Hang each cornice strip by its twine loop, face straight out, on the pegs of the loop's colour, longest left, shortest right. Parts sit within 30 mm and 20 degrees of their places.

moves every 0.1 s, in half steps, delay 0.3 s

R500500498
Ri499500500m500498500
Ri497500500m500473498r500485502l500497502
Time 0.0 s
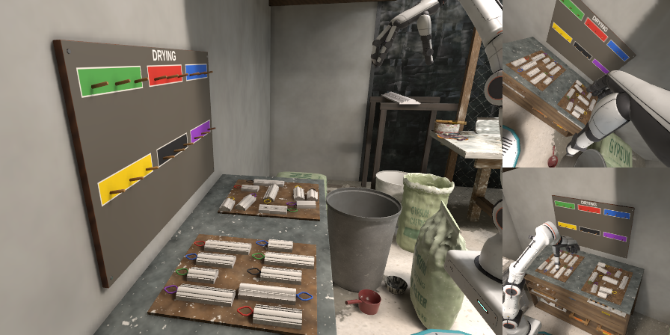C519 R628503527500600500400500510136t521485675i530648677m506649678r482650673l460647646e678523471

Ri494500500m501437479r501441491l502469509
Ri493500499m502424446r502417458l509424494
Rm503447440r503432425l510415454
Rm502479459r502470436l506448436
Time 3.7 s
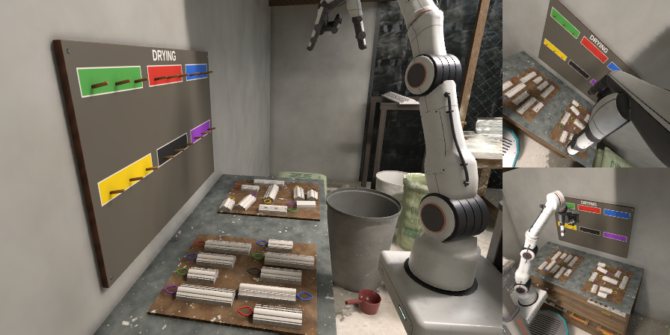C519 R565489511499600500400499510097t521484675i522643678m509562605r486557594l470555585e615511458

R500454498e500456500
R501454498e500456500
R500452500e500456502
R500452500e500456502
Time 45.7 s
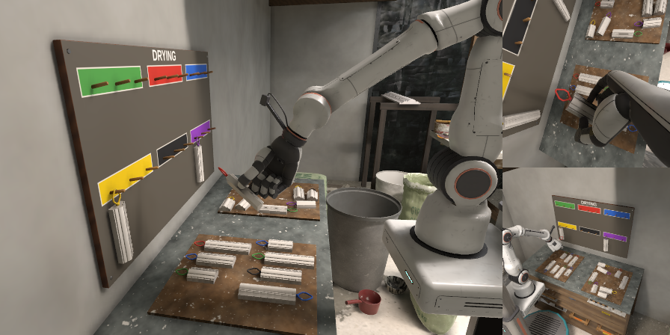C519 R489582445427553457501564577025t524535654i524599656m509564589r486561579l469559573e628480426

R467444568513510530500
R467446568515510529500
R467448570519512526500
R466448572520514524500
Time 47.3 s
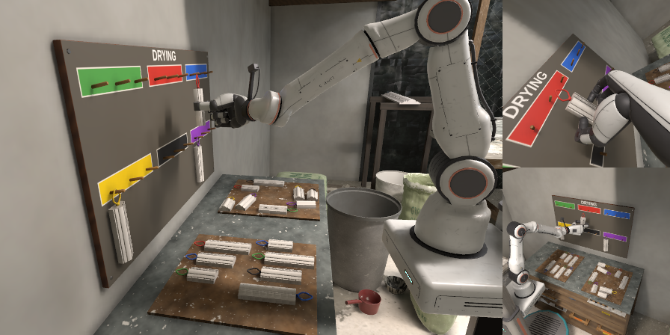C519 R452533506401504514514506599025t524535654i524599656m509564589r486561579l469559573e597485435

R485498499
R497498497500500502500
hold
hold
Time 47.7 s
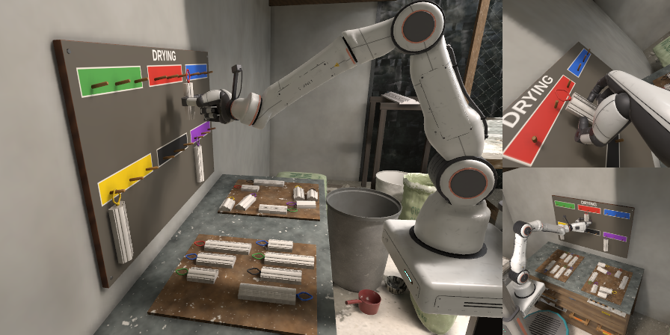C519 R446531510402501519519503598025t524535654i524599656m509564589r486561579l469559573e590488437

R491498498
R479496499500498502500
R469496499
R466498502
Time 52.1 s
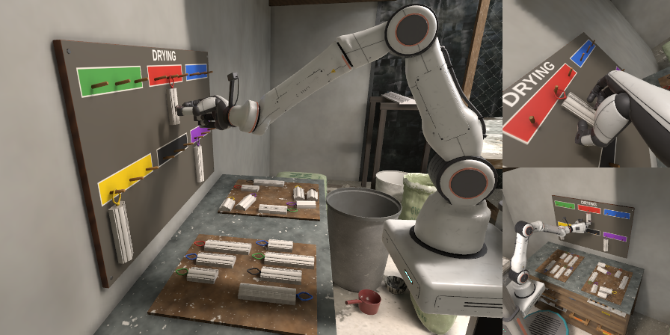C519 R445538503401508507507497600032t522529660i522604662m509562605r486557594l470556585e591487438

R530552445490474474500
R526556444487476472500
R521560443487478470500
R518564444486480468500
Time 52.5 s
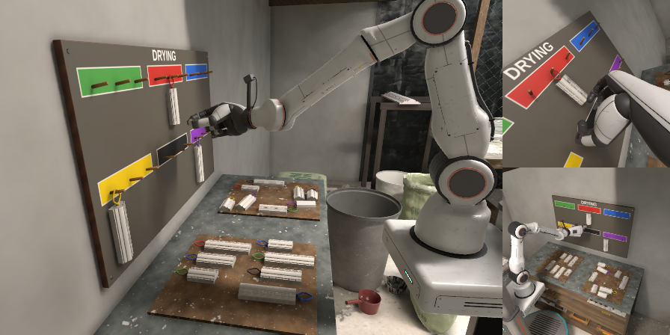C519 R452549491404525487487503599033t522529660i522604662m509562605r486557594l470556585e601484435

R514566445488482466500
R510564448490484465500
R508566447490486465500
R506568449492488465500
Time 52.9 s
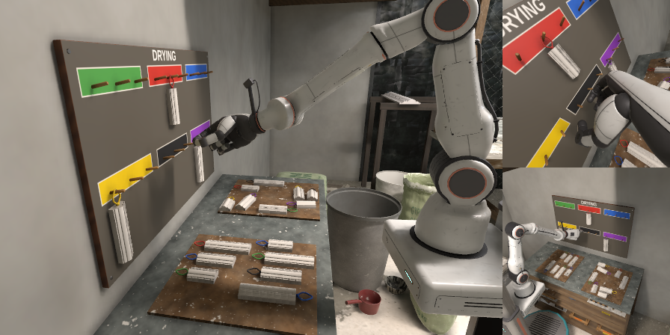C519 R457564478415543471476517596033t522529660i522604662m509562605r486557594l470556585e604483434

R504570448493490463500
R502570450497494462500
R501570452499494461500
R501572454501496463500
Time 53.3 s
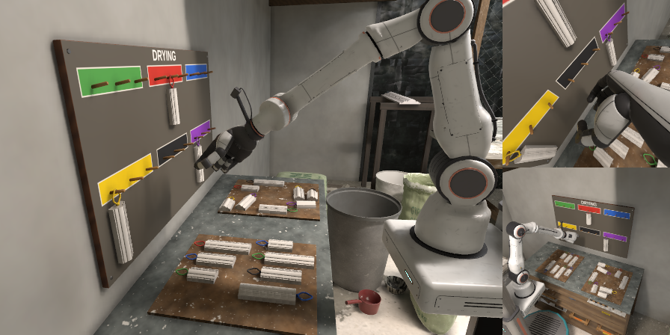C519 R459581467431561461474530592033t522529660i522604662m509562605r486557594l470556585e600484434

R500572457503498462500
R500570459505500462500
R499568461508502463500
R499570461510504465500
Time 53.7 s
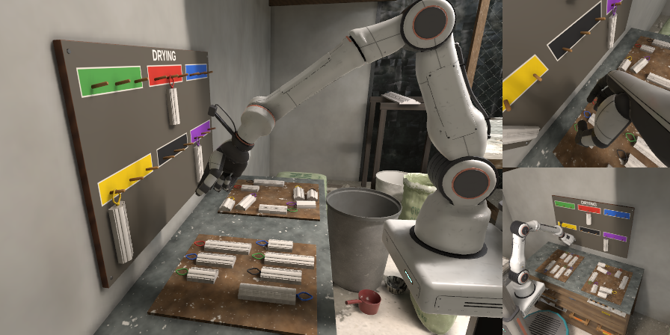C519 R460597457452578460482535592033t522529660i522604662m509562605r486557594l470556585e589488434

R497568464514504466500
R497566464517508467500
R498562466520510471500
R499558469521512475500
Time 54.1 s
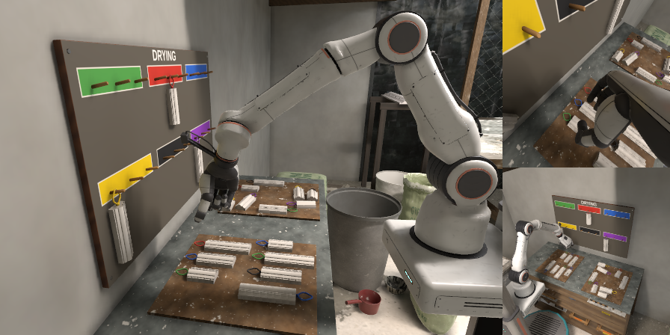C519 R461613450474591468494531595033t522529660i522604662m509562605r486557594l470556585e574496431

R500554473523516476500
R498552476526518479500
R499550480525516484500
R501546485518512490500
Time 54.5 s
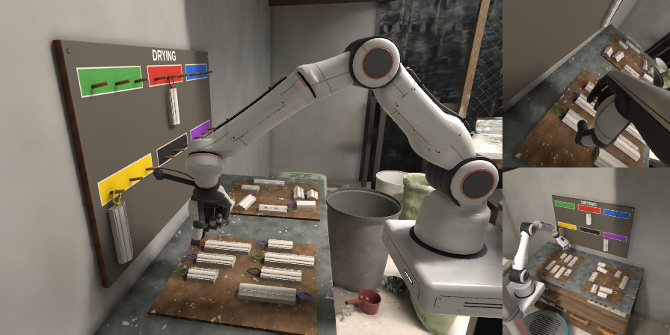C519 R461627444491598485509516598033t522529660i522604662m509562605r486557594l470556585e559509424

R501534494511508493500
R501516498
hold
hold
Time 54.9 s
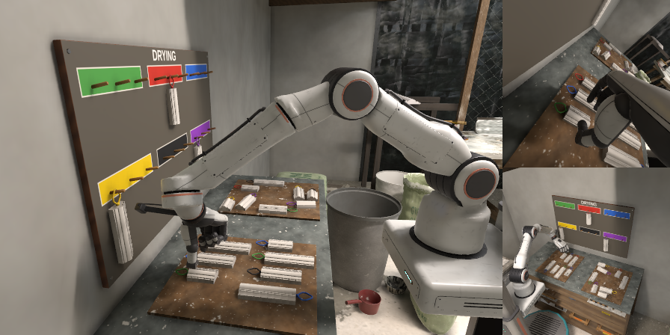C519 R461636441500600500519500598033t522529660i522604662m509562605r486557594l470556585e549522418

R502496501500500500500
hold
hold
R502512500
R503526497
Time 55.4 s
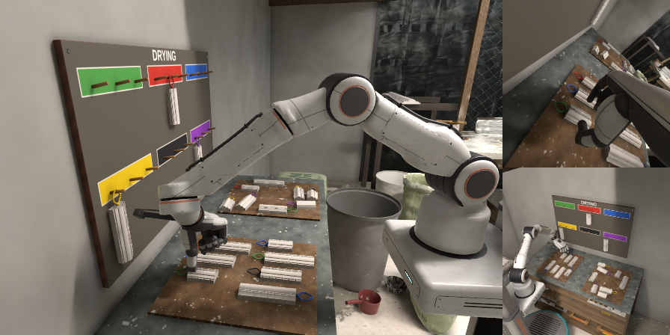C519 R461637441500600501520499598033t522529660i522604662m509562605r486557594l470556585e549523418

R503538497500498500500
R501542498
R502538500
R501530498
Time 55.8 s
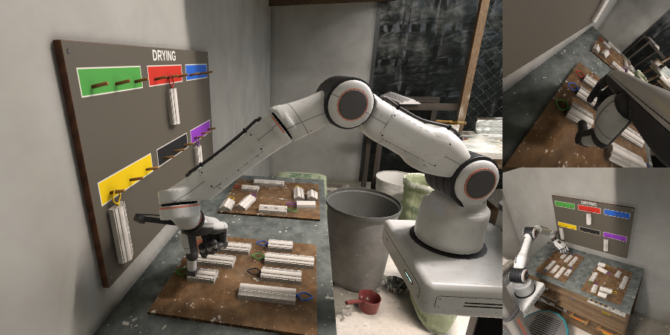C519 R461642441500600501519499598033t522529660i522604662m509562605r486557594l470556585e547525417

R502516489
R500504482
R500502490
R503506503
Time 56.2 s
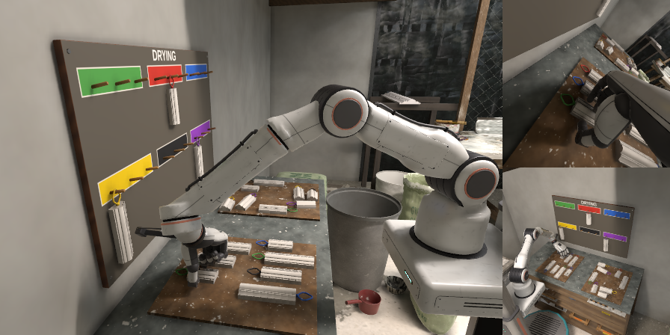C519 R461649439500600501519499598033t522529660i522604662m509562605r486557594l470556585e545529416

hold
hold
Ri500501500
hold
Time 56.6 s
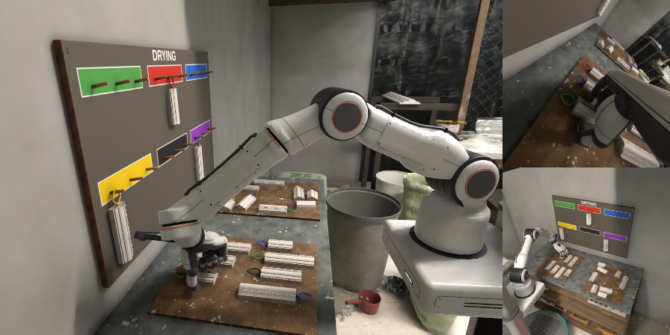C519 R461650438500600501519499598033t522529660i522603661m509562605r486557594l470556585e545530416

Rt501503495i501498495
R500502502t502509495i502492495
R500502502t502511496i502489497
R502502501t500501501i500499500m500500499r500500499l500500499
R502504501t500503500i500497499m500500496r500500496l500500496
Rt500507499i501494498m500500495l501500496
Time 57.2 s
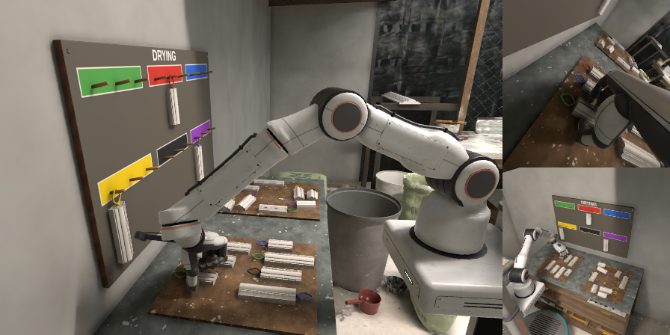C519 R461650438500600501519499598025t523534656i524599657m509562605r486557594l470556585e545530416

R502504501m500500495r500500496l501501496
Rt501509496i501492497m500500495r500500496l501501496
Rm500500496r499500496
Rm500500496r499501496l500501497
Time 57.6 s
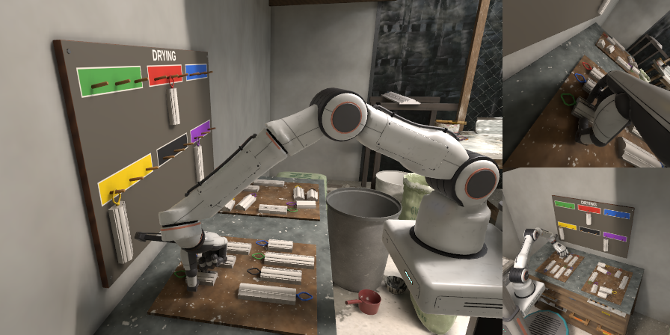C519 R461650439500600501519499598025t523534656i524598657m509562600r486557589l470556580e545530416

R502502500m500500496r500501496l500501497
R502498500498500500500m500500496r500501496l500501497
R502480501497500503500m500500496r500501497l500501497
R502458501495500505500
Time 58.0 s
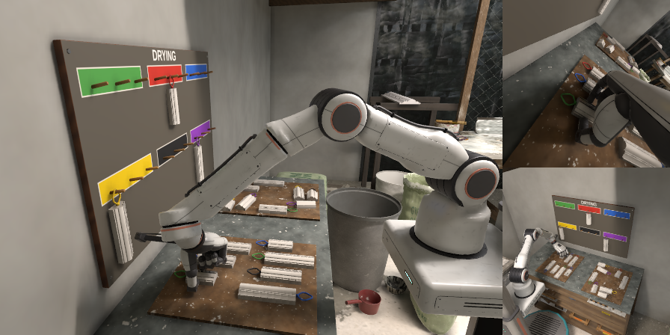C519 R461651439500600501519499598024t523534655i524598656m509562594r486557584l470558576e545530416

R501432506488498509500m500502498r499502498l500501498
R501416512478496511500
R500410518473496517500
R501412520470496520500m500501499r500502499
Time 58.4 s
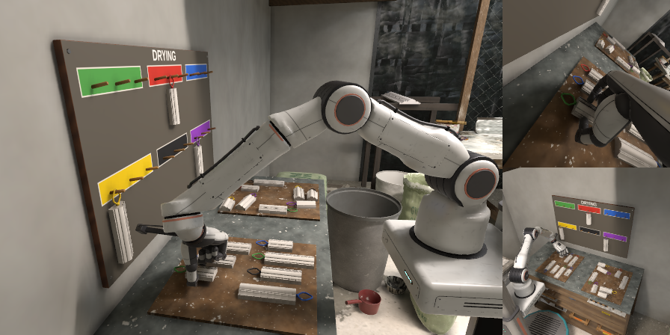C519 R460643439496600496518505598025t523535655i524598656m509562590r486558581l469559573e549523418

R502418518470494522500
R500422518471494525500
R500426518474496527500
R500426518476498528500
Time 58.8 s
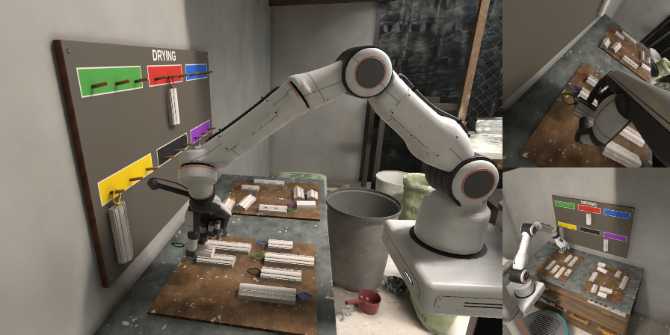C519 R460625441483595475512527595026t523535655i524598656m509564589r486561580l469559572e562506426

R502428516479498532500
R502430516483498533500
R502432516486500534500
R500434516488500534500
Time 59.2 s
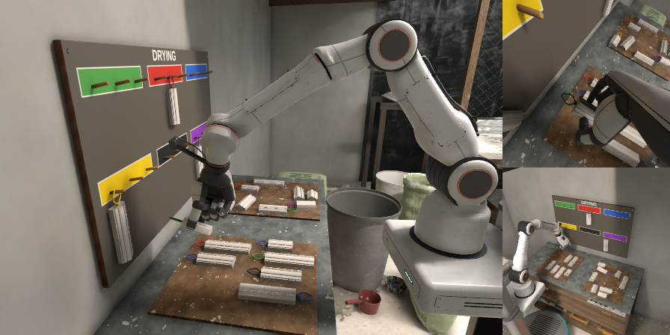C519 R458609443465583458502546589026t523535655i524598656m509564589r486561580l469559572e576494431

R499434515490502535500
R499432513492502537500
R499432513496504536500
R499434513499506537500
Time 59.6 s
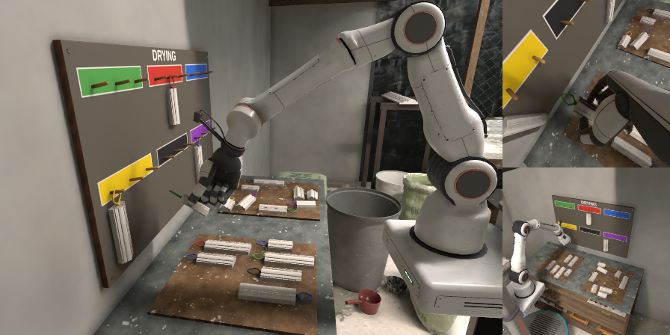C519 R457594446445567450489553584026t523535655i524598656m509564589r486561580l469559572e590487433

R499434513503508536500
R498436511504510536500
R496436509506510534500
R496444509509510529500
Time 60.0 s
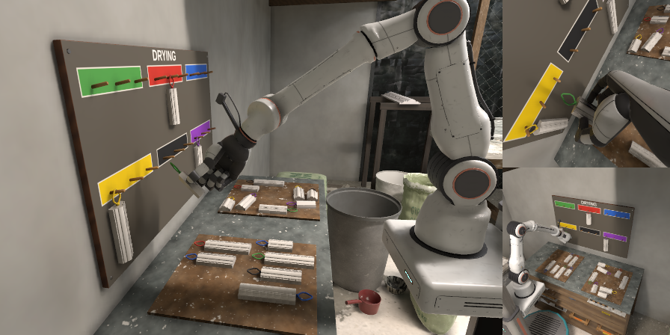C519 R455579449427549452478549584026t523535655i524598656m509564589r486561580l469559572e600484431

R492442510511512528500
R493436512513518530500
R490432511515520529500
R490432511517522527500
